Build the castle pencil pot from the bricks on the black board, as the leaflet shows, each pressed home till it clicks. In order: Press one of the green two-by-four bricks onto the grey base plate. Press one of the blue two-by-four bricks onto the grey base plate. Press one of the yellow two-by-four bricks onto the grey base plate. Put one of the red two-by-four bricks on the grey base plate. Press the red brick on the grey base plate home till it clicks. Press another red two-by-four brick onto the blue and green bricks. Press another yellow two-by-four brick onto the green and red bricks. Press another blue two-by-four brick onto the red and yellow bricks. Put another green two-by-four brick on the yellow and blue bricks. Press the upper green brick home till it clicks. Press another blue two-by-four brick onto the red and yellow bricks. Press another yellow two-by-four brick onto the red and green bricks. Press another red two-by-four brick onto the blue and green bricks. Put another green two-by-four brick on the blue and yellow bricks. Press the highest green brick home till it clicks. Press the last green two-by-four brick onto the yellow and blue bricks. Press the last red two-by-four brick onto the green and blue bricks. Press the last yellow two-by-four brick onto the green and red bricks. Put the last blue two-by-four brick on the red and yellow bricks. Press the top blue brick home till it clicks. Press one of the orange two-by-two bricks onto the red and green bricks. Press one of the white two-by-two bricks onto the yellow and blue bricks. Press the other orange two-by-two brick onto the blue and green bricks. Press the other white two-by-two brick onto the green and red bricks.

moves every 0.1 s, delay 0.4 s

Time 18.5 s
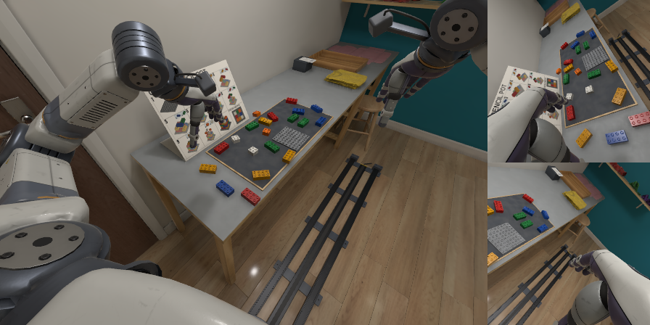C546 R578555350500600500546500589096t515488623i521606624m504606625r487607622l472604602e612542267 L473570351500600500454500411096t515512623i521394624m504394625r488393622l472396602e390564323 E527546

hold
R500498500 L500498500
R500493500e500493500 L500493500e500493500
R500486500e500486500 L500486500e500486500
R500479500e500479500 L500479500e500479500
R500473499e499475500 L500474499e502477502
R500474500e499476501 L500474500e503478502
R500475500e499476501 L500475500e502478502
R500479500e500479500 L500479500e500478500
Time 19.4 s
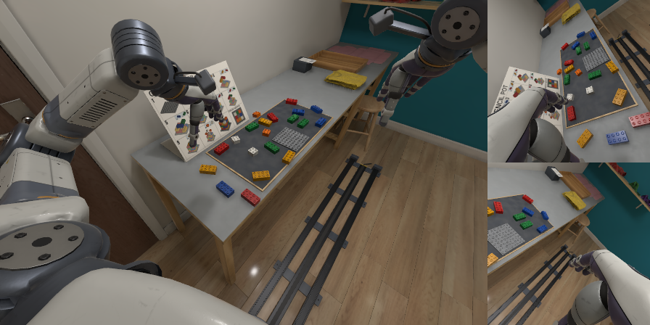C546 R578554350500600500546500589096t515488623i521606624m504606625r487607622l472604602e611542267 L473570351500600500454500411096t515512623i521394624m504394625r488393622l472396602e390564323 E527546

R500480500e500480500 L500480500e500479500
R500481500e500481500 L500481500e500481500
R500481500e500480500 L500480500e500481500
R500481500e500480500 L500480500e500480500
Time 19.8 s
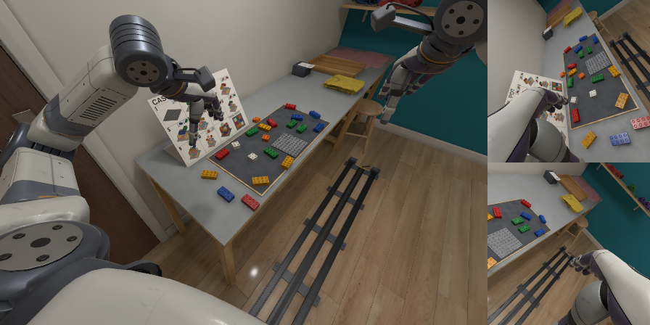C546 R578553350500600500546500589096t515488623i521606624m504606625r487607622l472604602e611541267 L473568351500600500454500411096t515512623i521394624m504394625r488393622l472396602e391564324 E527546

R500481500e500481500 L500481500e500480499
R500477500e500478500 L500478500e500478500
R500477500e500478500 L500478500e500478500
R500478500e500478500 L500477500e500478500
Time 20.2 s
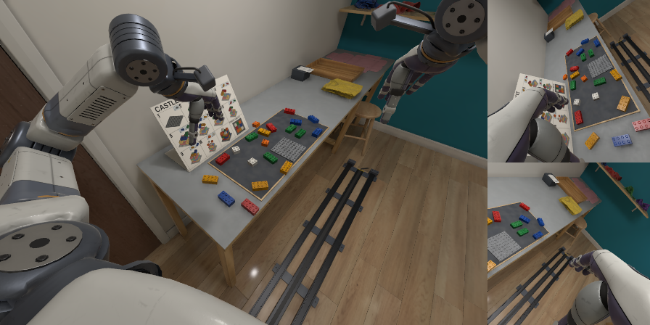C546 R578553350500600500546500589096t515488623i521606624m504606625r487607622l472604602e611541267 L473568351500600500454500411096t515512623i521394624m504394625r488393622l472396602e391564324 E527546

R500479500e500478500 L500478500e500477500
R500479500e500478500 L500479500e500478500
R500484500e501482499 L500484500e498480498
R500491500e501488499 L500491500e497485496
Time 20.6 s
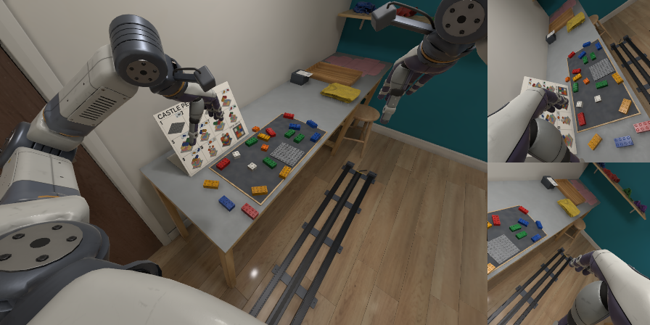C546 R578553350500600500546500589096t515488623i521606624m504606625r487607622l472604602e611541267 L473568351500600500454500411096t515512623i521394624m504394625r488393622l472396602e391564324 E527546

hold
L500500500
hold
hold
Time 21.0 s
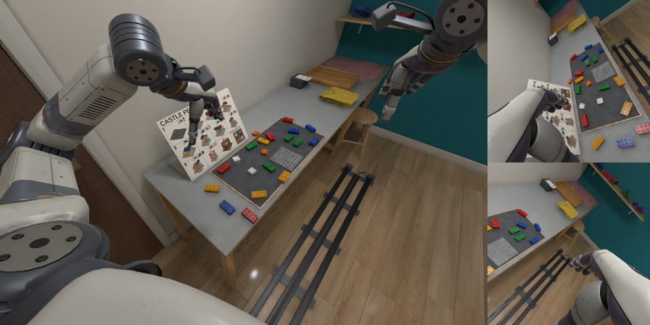C546 R578553350500600500546500589096t515488623i521606624m504606625r487607622l472604602e611541267 L473568351500600500454500411096t515512623i521394624m504394625r488393622l472396602e391564324 E527546

hold
hold
B503499504
B507498509
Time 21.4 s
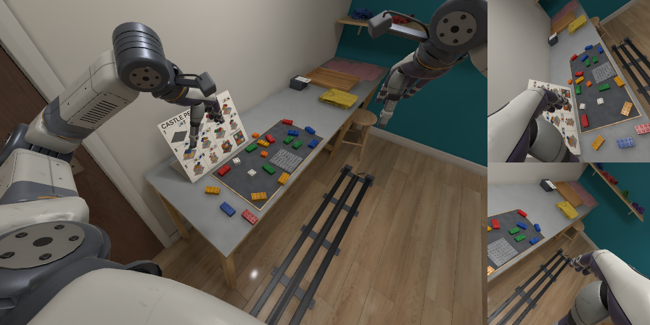C546 R578555350500600500546500589096t515488623i521606624m504606625r487607622l472604602e612542267 L473570351500600500454500411096t515512623i521394624m504394625r488393622l472396602e390564323 E527546

B512497515
B517496520
B522494526
B526492532
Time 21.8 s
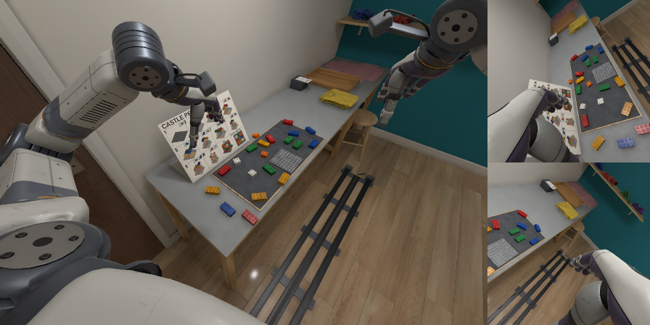C546 R578555350500600500546500589096t515488623i521606624m504606625r487607622l472604602e612542267 L473570351500600500454500411096t515512623i521394624m504394625r488393622l472396602e391564324 E527546

B531490538
B535488542
B540486547
B544483551
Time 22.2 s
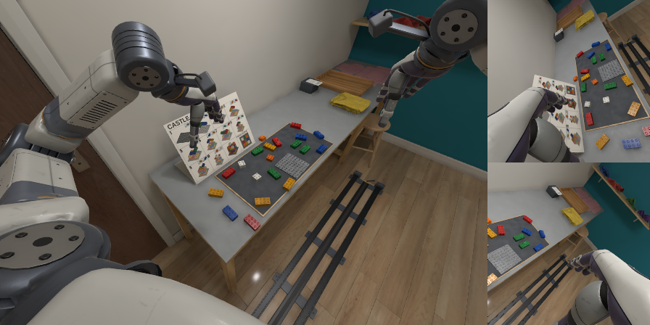C546 R578555350500600500546500589096t515488623i521606624m504606625r487607622l472604602e611542265 L473570351500600500454500411096t515512623i521394624m504394625r488393622l472396602e391564323 E527546

B548478556
B551474560
B553471562
B556467565
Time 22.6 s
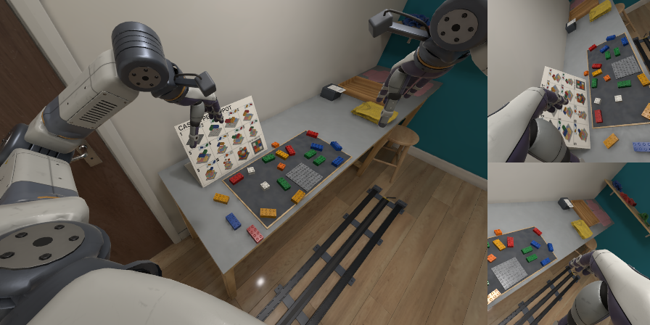C546 R578555350500600500546500589096t515488623i521606624m504606625r487607622l472604602e611542264 L473570351500600500454500411096t515512623i521394624m504394625r488393622l472396602e390564324 E527546

B558462569
B559457572
B558453573
B557448575
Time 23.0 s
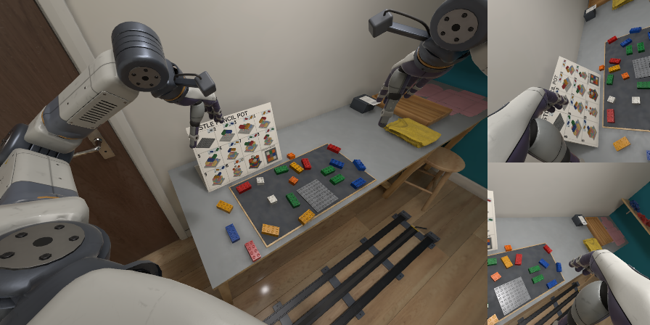C546 R578555350500600500546500589096t515488623i521606624m504606625r487607622l472604602e612542267 L473570351500600500454500411096t515512623i521394624m504394625r488393622l472396602e390564323 E527546

B555444575
B552442574
B550438575
B545436575
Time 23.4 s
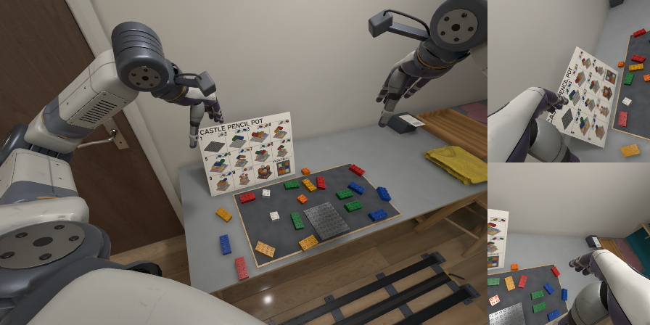C546 R578555350500600500546500589096t515488623i521606624m504606625r487607622l472604602e609542262 L473570351500600500454500411096t515512623i521394624m504394625r488393622l472396602e389564324 E527546

B541436574
B536437572
B532437570
B527438568
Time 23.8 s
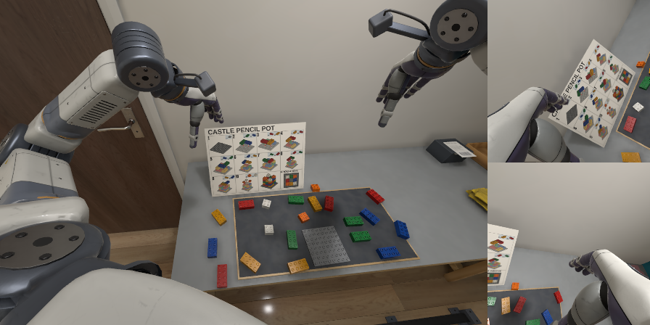C546 R578555350500600500546500589096t515488623i521606624m504606625r487607622l472604602e609542263 L473570351500600500454500411096t515512623i521394624m504394625r488393622l472396602e389564325 E527546

B522440565
B518443562
B515446558
B511451554
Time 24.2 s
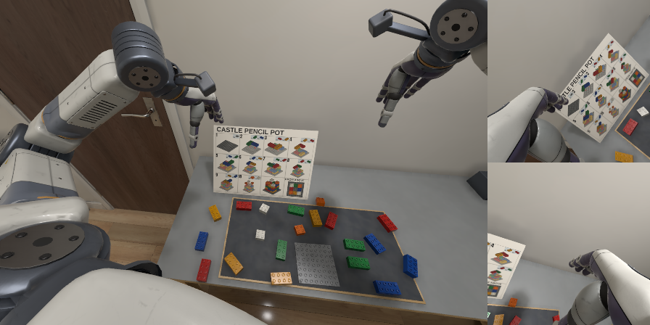C546 R578555350500600500546500589096t515488623i521606624m504606625r487607622l472604602e609542265 L473570351500600500454500411096t515512623i521394624m504394625r488393622l472396602e389564326 E527546

B508455551
B506459547
B504464541
B502469535
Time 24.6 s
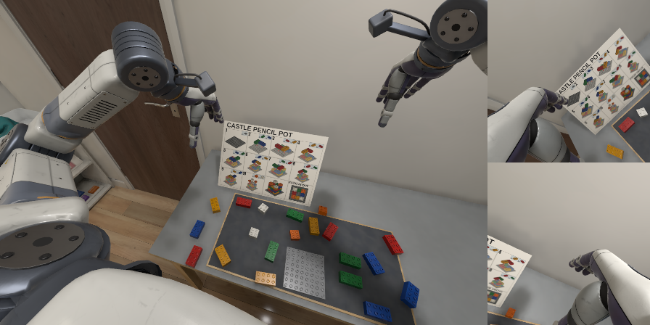C546 R578555350500600500546500589096t515488623i521606624m504606625r487607622l472604602e610542266 L473570351500600500454500411096t515512623i521394624m504394625r488393622l472396602e389564326 E527546

B501475530
B500480525
B500484519
B500489513
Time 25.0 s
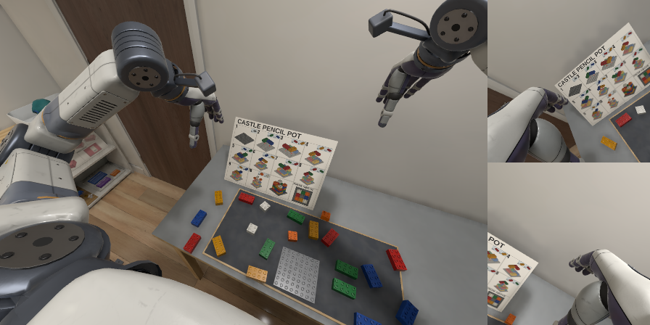C546 R578555350500600500546500589096t515488623i521606624m504606625r487607622l472604602e610542266 L473570351500600500454500411096t515512623i521394624m504394625r488393622l472396602e390564325 E527546

B500494507
hold
hold
hold
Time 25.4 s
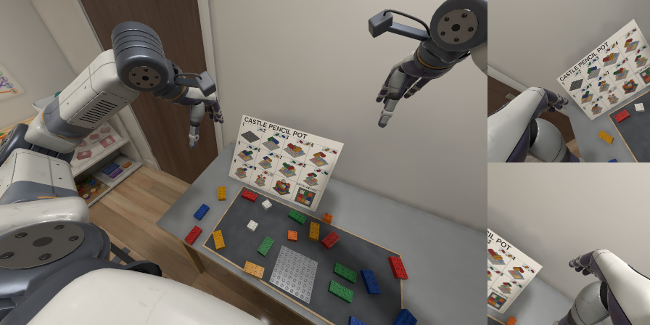C546 R578555350500600500546500589096t515488623i521606624m504606625r487607622l472604602e611542267 L473570351500600500454500411096t515512623i521394624m504394625r488393622l472396602e390564324 E527546

hold
hold
E499501
E484507
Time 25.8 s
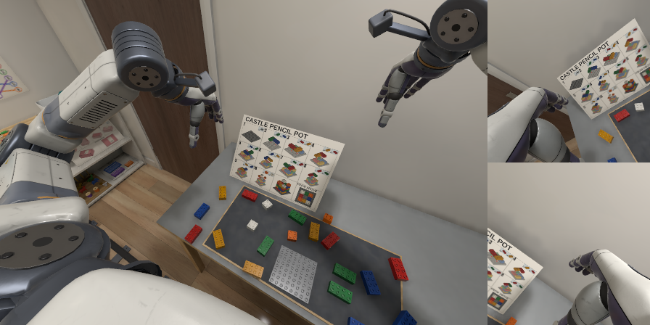C546 R578555350500600500546500589096t515488623i521606624m504606625r487607622l472604602e612542267 L473570351500600500454500411096t515512623i521394624m504394625r488393622l472396602e390564323 E527546

E456519
E424532
E404540
E405540
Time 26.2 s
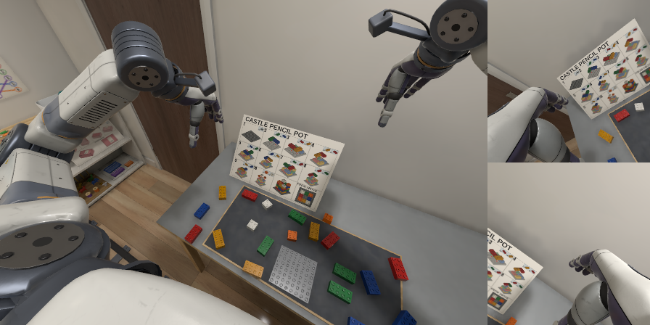C546 R578555350500600500545500589096t515488623i521606624m504606625r487607622l472604602e611542267 L473570351500600500455500411096t515512623i521394624m504394625r488393622l472396602e390564323 E527546

E429530
hold
hold
hold
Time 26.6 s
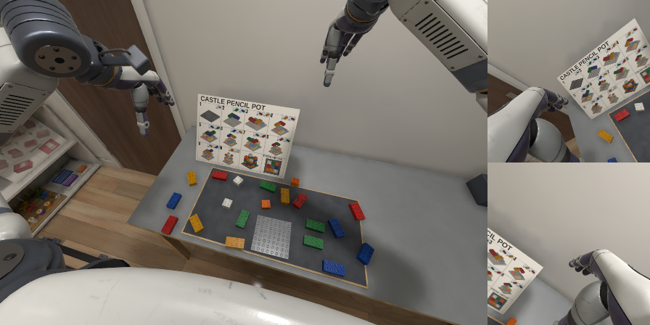C553 R540553371500600500518500598096t515488623i521606624m504606625r487607622l472604602e596540301 L439568341500600500482500402096t515512623i521394624m504394625r488393622l472396602e368562290 E510553

hold
hold
hold
hold
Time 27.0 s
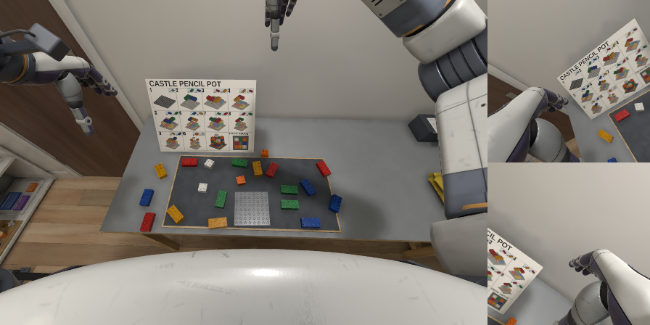C558 R513551378500600500499500600096t515488623i521606624m504606625r487607622l472604602e582539320 L420567330500600500501500400096t515512623i521394624m504394625r488393622l472396602e360561266 E499558

hold
Ri501500500r500489501l500498501
Ri502500500m501500500r500458494l502476507
Ri502500500m502500500r502437467l506446496
Rm502500500r503451448l507440468
Rl505463455
Rl501490466
hold
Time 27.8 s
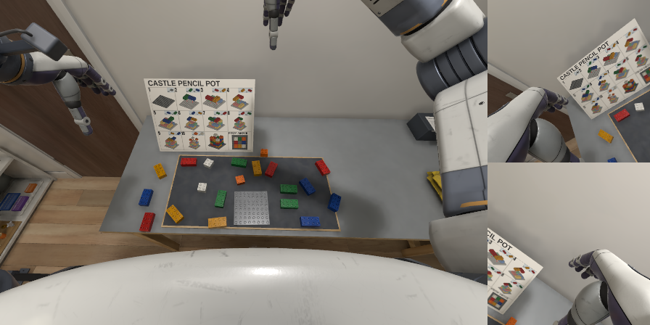C558 R513551378500600500498500600096t515488623i522605624m504606625r487588622l472597606e581539321 L420567330500600500502500400096t515512623i521394624m504394625r488393622l472396602e360561265 E499558

Rr500500498l500502495
Rr500501496l501501497
Rr500501496 Li501500500r500511501l500502501
Rr500500498l500500499 Li502500500m501500500r500542494l502524507
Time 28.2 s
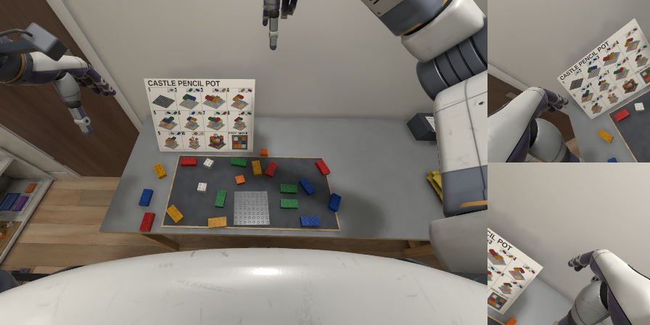C558 R513551378500600500498500600096t515488623i523606624m506606625r490539571l479538566e581539321 L420567330500600500502500400096t515512623i521394624m504394625r488393622l472396602e360561265 E499558

Rr500500499 Li502500500m502500500r502563467l506554496
Lr503549448l507560468
Lr502521458l504537455
Ll501510466
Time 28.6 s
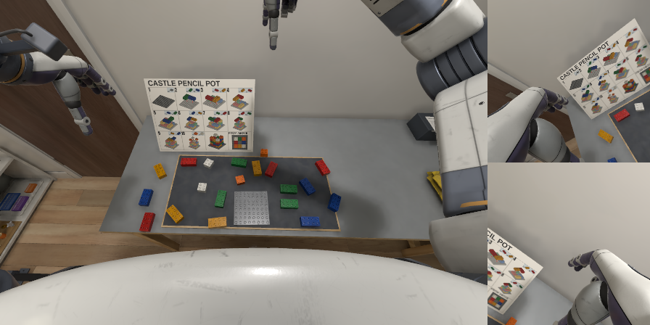C558 R513551378500600500498500600096t515488623i523606624m506606625r490540567l479539560e581539321 L420567330500600500502500400096t515512623i521394624m504394625r488396622l472396603e360561265 E499558

Ll500500487
Rt500501500i500499500m500499500 Lt500499500i501501500m500501500r500499495l501499494
R505502496500498500500t500512501i500485501m500488500 L501505501500503500500t500488501i500515501m500512500
R513504490500496500500 L504512502500508500500i500515501
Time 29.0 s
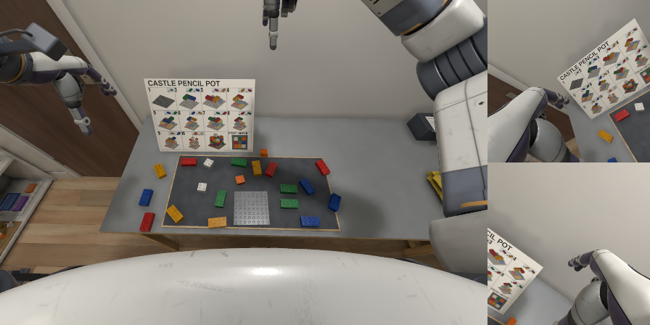C558 R513551378500600500498500600096t515488623i523606624m506606625r490540566l479539560e581539321 L420567330500600500502500400096t515512623i523394624m506394625r490460574l479462576e360561265 E499558

R525511483500494500500t500513501i501488500m500488500 L507526503500514500500t500486501i500513500m500512500
R534519476500492500500t500511500i501489500m500488500 L510539504500517500500t500488500i500511500m500512500
R540528472500491500500t500512500i500495500m500488500 L511550504500518500500t500488500i500505500m500512500
R542532471500491500500t500505500i500495500m500495500 L511554505500517500500t500494500i500505500m500505500
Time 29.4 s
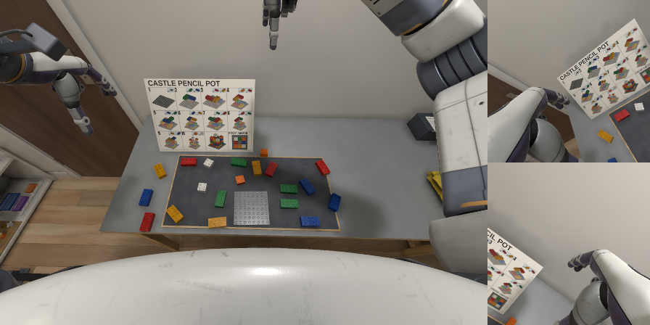C558 R513552378500600500498500600095t515491624i523600625m506603625r490540566l479539560e582539320 L420567330500600500501500400095t515508624i524400625m506398625r490460567l479461560e360561265 E499558

R541534471499491500500t500504500i500497500m500496500 L510555505500516500500t499500500i501500500
R540535472499492500500t500503500i500497500 L509557505500515500500t500493500i500505500m500503500r500500499l500500499
R539537472499492500500t501513499i499493500m500493499r500500497l500500498e545518455 L508557504501514499500t500501500i500501500m500501500r500501500l500499500
R538538472499492500500t500504500i500497500m500497500r500500499l500500499e544513450 L507557503501513499500t501491499i499505499m500505499r500500499l500499499
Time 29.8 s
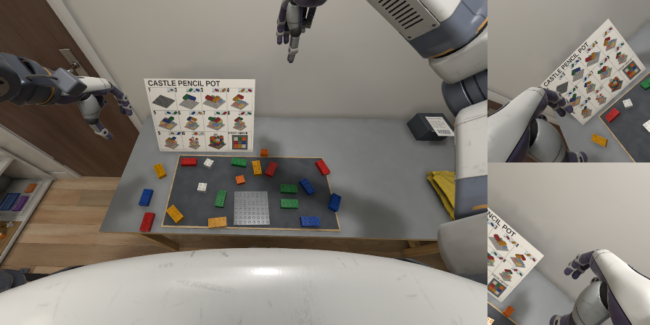C558 R525558370500600501488499599062t515508624i524584625m506586625r490540566l479539560e597546314 L423581331500600500480500402061t515491624i523416625m506415625r490459566l479461560e358562258 E499558

R538538473499492500500t500498500i500501500m500501500r500500501l501500500 L506556502501511500500t500501500i500499500m500501500r500500501l500500501
R538539473499492500500 L506557502500510500500i500499500
R537541474500493500500l500500501 L505555502500509500500
R536543475500493500500t500498500i500501500 L503550502500507500500
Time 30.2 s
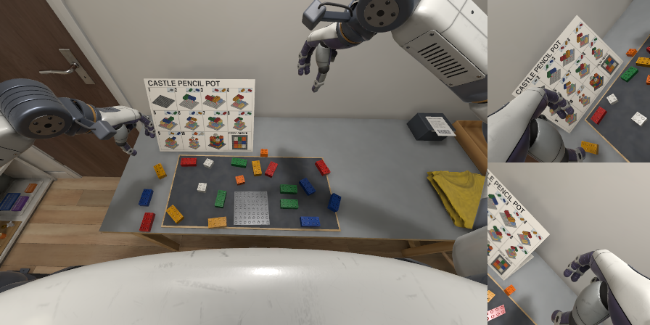C558 R540572359500600501477499597051t515515624i524580625m506581625r490540565l479539559e614554299 L426602333500600500461499408053t515487625i524419625m506418625r490460566l479461559e358566254 E499558

R534543476500493500500 L502540501500504500500
R533545476500493500500 L501530500500502500500
R531546477500493500500 L500518500r500500499
R529548479500494500500
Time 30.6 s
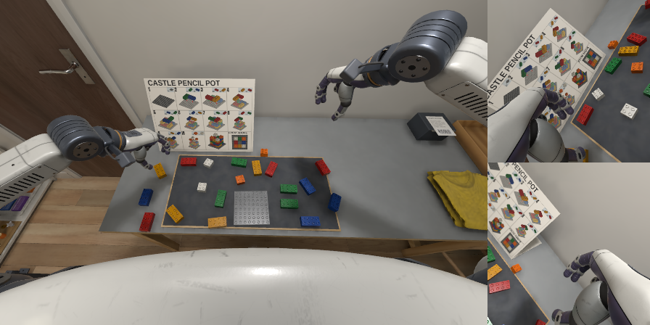C558 R554586348500600500467500594053t515513624i524581625m506581625r490540566l479539559e628557278 L429624334500600500448500415053t515487624i523419625m506419625r490460567l479461560e360574253 E499558

R527550481499494501500 L500502500
R525553483499494501500
R521553486500495500500
R515550490500496500500
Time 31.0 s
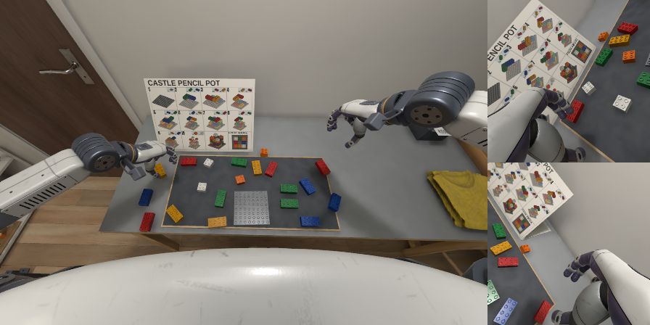C558 R567604339500600500458500591054t515512624i524581625m506581625r490540566l479539560e636554258 L429636334500600500445500417053t515487625i523419625m506419625r490460567l479461560e362579253 E499558

R509542494500497500500
R504531497
R501519499
R500508499
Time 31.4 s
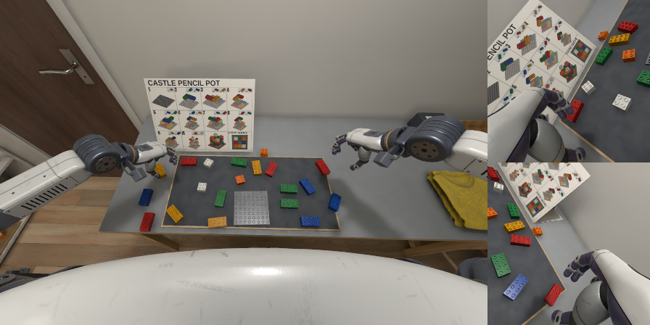C558 R577623332500600500451500587054t515512624i524581625m506581625r490540566l479539560e637551249 L429637334500600500445500417053t515487625i523419625m506419625r490460566l479461560e362579253 E499558

hold
hold
hold
R492498500500505500500
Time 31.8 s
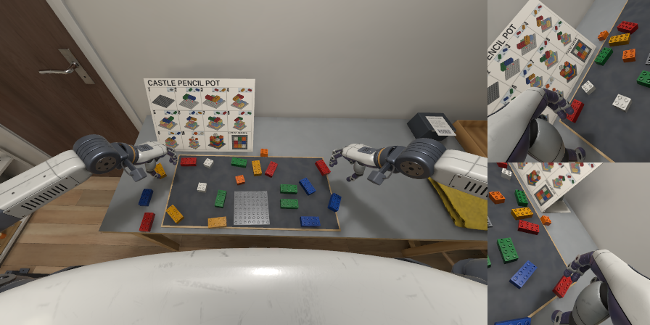C558 R579636330500600500449500586054t515512624i524581625m506581625r490540566l479539560e637554250 L429637334500600500445500417053t515487625i523419625m506419625r490460566l479461560e362579252 E499558

R482497499500510500500
R466501497500515500500
R457507497500519499500
R450513497500521499500e487539534
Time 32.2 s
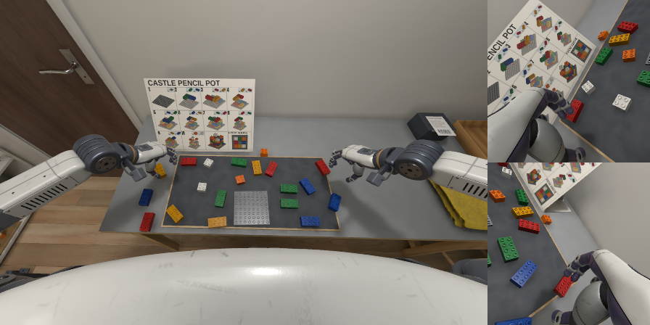C558 R579637330500600500449500586054t515512624i524581625m506581625r490540566l479539560e637554250 L429637334500600500445500417053t515487625i523419625m506419625r490460566l479461560e362579253 E499558

R450517497501521500500 L500500501
R451522497501521500500
R454527496500520500500
R460530497500518500500
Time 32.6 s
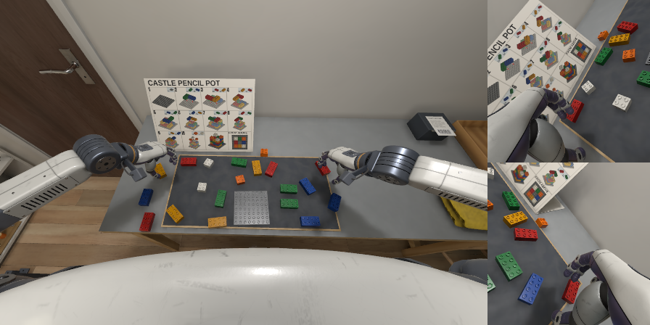C558 R566638329500600499468501595054t515512624i524581625m506581625r490540566l479539560e635560255 L429637334500600500445500417053t515487625i523419625m506419625r490460566l479461560e362579253 E499558

R468531498500514500500
R480528499500510500500
R490521499500505500500
R497512499
